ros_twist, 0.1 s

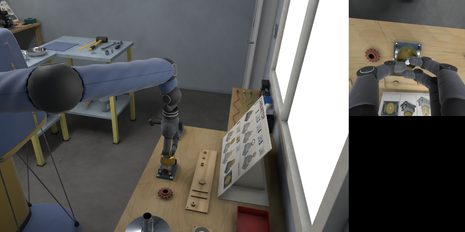R 812 -34 102, 0 1 -100, 7 100 1, 0, tips 0 -13 159, 15 14 162, -15 0 155. Base. Camera 943 -959 810, -11 86 -50, 99 14 2

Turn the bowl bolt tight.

twist: {linear: {x: -0.004, y: -0.006, z: -0.005}, angular: {x: 0.01, y: 0.01, z: -0.92}}
gripper: {position: 0.000}
thumb: {thumb_x: 0.000, thumb_y: 0.000, thumb_z: 0.000}
index: {index_x: 0.000, index_y: 0.000, index_z: 0.000}
middle: {middle_x: 0.000, middle_y: 0.000, middle_z: 0.000}
cmd_vel: {linear: {x: 0.000, y: 0.000}, angular: {z: 0.00}}
